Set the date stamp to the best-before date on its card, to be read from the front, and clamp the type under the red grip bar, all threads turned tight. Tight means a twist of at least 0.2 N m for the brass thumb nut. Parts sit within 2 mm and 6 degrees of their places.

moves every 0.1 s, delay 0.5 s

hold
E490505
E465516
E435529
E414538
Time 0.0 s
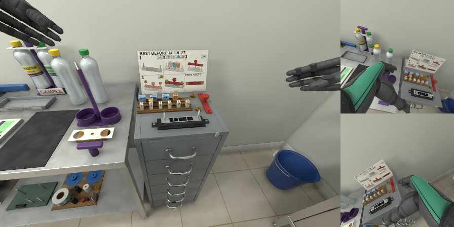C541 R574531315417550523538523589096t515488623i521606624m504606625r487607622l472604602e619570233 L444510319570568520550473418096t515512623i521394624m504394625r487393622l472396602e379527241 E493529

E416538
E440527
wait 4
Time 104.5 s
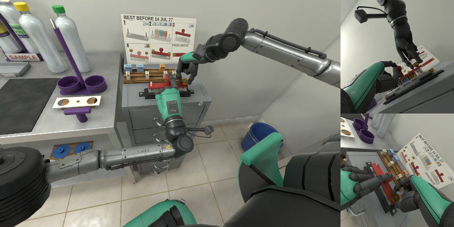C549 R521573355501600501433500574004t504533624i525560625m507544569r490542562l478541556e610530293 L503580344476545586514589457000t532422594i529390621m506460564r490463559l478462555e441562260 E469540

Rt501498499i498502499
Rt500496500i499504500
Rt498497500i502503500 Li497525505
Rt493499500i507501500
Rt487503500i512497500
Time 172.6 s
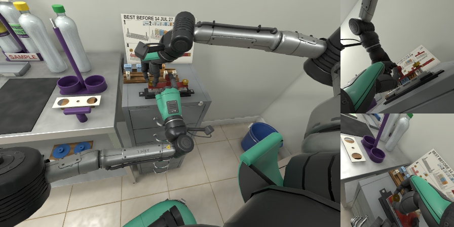C549 R488573348500600500433500574009t514529625i517563625m506545570r490541563l479541556e589519312 L503579344476545586514589458000t532422594i529390621m506460564r490463559l478462555e441562260 E469540

Rt485504500i513496500
Rt485507500i513493500
Rt493508500i507492499
Rt503511499i499490498
Rt510513498i493487496 Li497525506
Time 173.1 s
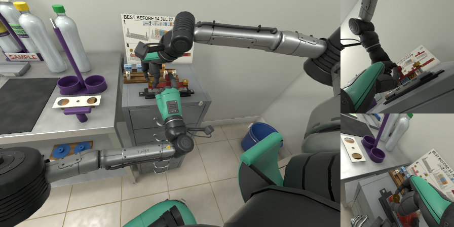C549 R488573348500600500433500574016t516525624i516567626m506545570r490541563l479541556e589519313 L503580344476545586514589457000t532422594i529390621m506460564r490463559l478462555e441562260 E469540

Rt511513498i493487496
Rt512509499i495491497
Ri495491497
Rt513509498i494491496 Li498524505
Rt513510497i493491495
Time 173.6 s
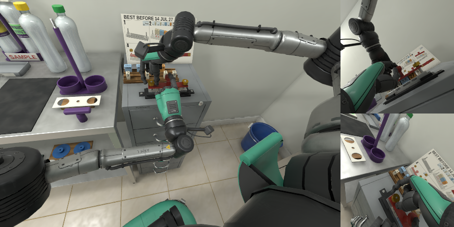C549 R488573348500600500433500574003t500533624i530558625m506545570r490541563l479541556e589519312 L503580344476545586514589457000t532422594i529390621m506460564r490463559l478462555e441562260 E469540

Rt514511496
Ri494489495
Rt512514496
Rt511515496i497487496
hold
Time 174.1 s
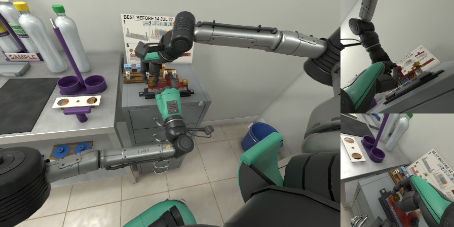C549 R488573348500600500433500574003t504533625i526558626m506545570r490541563l479541556e589519312 L503580344476545586514589457000t532422594i529390622m506460564r490463559l478462555e441562260 E469540

Rt503498500i498502500
Rt501495500i499504500
Rt498495500i500504500
Rt492497500i506501500
R500501501t486502500i512497500 Li497524504
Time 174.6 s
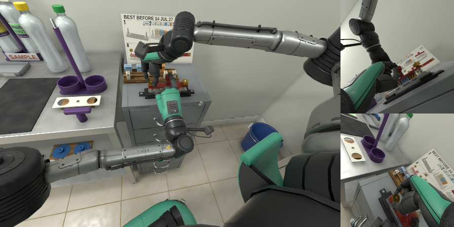C549 R488573348500600500433500574010t513529625i517563626m506545570r490541563l479541556e589519312 L503580344477545586514589458000t532422594i529390622m506460564r490463559l478462555e441562260 E469540

Rt484507500i514493500
Rt490509499i510492499
Rt499510499i502491498 Li498524505
Rt508512499i495488497
Rt511514498i492487496 Li498525505
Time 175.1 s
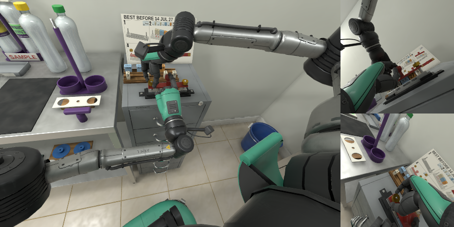C549 R488573348500600500433500574016t514525625i517567626m506545570r490541563l479541556e589519313 L503580344476545586514589457000t532422594i529390622m506460564r490463559l478462555e441562260 E469540

Rt512509499i494492497
Rt512509499
Rt513509498
Rt512511497i495492496
Rt512512496i494491496
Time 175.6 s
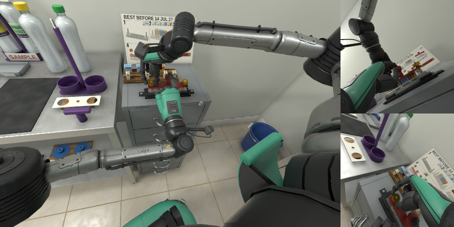C549 R488573348500600500433500574001t501534625i528555625m506545570r490541563l479541556e589519312 L503580344476545586514589457000t532422594i529390621m506460564r490463559l478462555e441562260 E469540

Rt512513496i494491496
Rt512514496i495489496
Rt510515495i496488496
hold
Rt501499499i498502500
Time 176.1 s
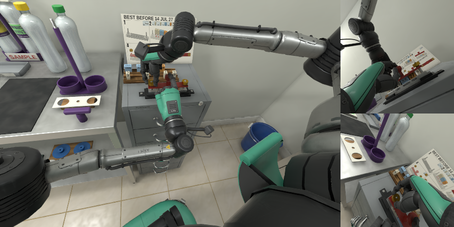C549 R488573348500600500433500574005t506531625i525558625m506545570r490541563l479541556e589519313 L503580344476545586514589457000t532422594i529390621m506460564r490463559l478462555e441562260 E469540

Rt499495500i499505500 Li497525506
Rt498494500i499505500
Rt494496500i503503500
Rt488500500i510499500
Rt484505500i514495500 Li497525505
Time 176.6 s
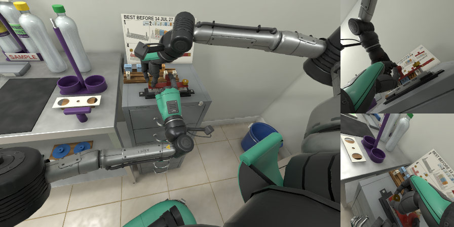C549 R488573348500600500433500574008t518530625i516562626m506545570r490541563l479541556e589519313 L503580344476545586514589457000t532422594i529390621m506460564r490463559l478462555e441562260 E469540

Rt486508500i512493500
Rt495509500i505492499
Rt505512499i497489497
Rt511514498i493487496
Rt513510499
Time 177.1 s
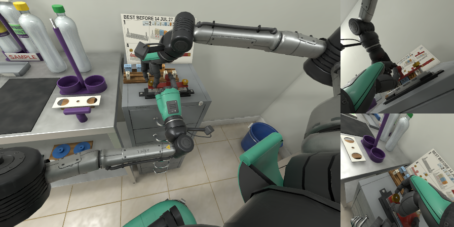C549 R488573348500600500433500574016t512525625i519567626m506545570r490541563l479541556e589519313 L503580344476545586514589457000t532422594i529390621m506460564r490463559l478462555e441562260 E469540

Ri495492497 Li498526505
Rt513509499i495492497
Rt513510498i494491496
Rt513511497i494491496
Rt513512496i494490495 Li498525504
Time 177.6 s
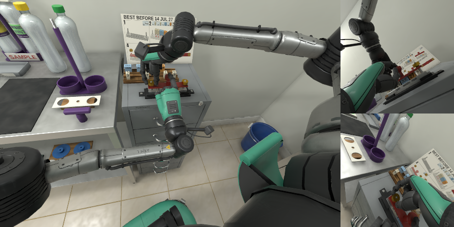C549 R488573348500600500433500574001t501534624i528556625m506545570r490541563l479541556e589519312 L503580344476545586514589457000t532422594i528390621m506460564r490463559l478462555e441562260 E469540

Rt513513495i495489495
Ri496488495
Rt510515495i498487496
Rt504500500i497501500
Rt502498500i498503500
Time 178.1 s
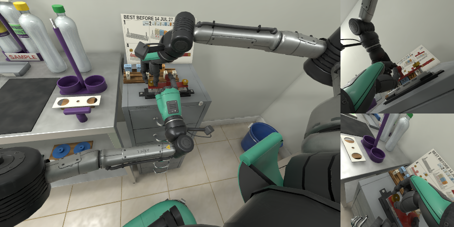C549 R488573348500600500433500574006t506531625i524559626m506545570r490541563l479541556e589519313 L503579344476545586514589458000t532422594i529390622m506460564r490463559l478462555e441562260 E469540

Rt502496500i499505500
Rt498497500i501503500 Li497525505
Rt492499500i507501500
Rt486503500i513496500
Rt485507500i514493500
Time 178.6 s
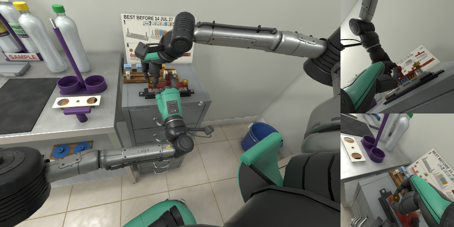C549 R488573348500600500433500574010t515529625i516563626m506545570r490541563l479541556e589519312 L503579344476545586514589458000t532422594i529390621m506460564r490463559l478462555e441562260 E469540

Rt491508499i508492499
Rt501510499i500491498
Rt509513499i494488497
Rt511513498i493487496
Rt512509499i495491497 Li498525506
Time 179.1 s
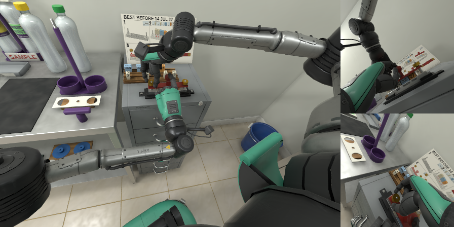C549 R488573348500600500433500574013t505527625i525565626m506545570r490541563l479541556e589519313 L503580344476545586514589457000t532422594i529390621m506460564r490463559l478462555e441562260 E469540

Ri495491497
Rt512509498i494491496
Rt513510498i494491496
Rt514511496i494491495 Li498525505
Rt514512496i494490495
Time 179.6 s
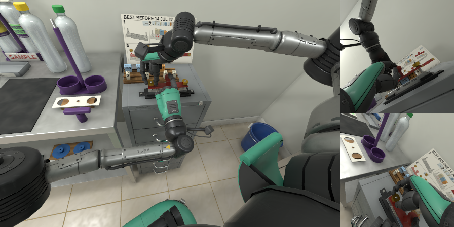C549 R488573348500600500433500574001t502534625i528556625m506545570r490541563l479541556e589519313 L503580344476545586514589457000t532422594i528390621m506460564r490463559l478462555e441562260 E469540

Rt513513496i494488496
Rt511514496i496487496
hold
Rt503498500i499501500
Rt501495500i499504500
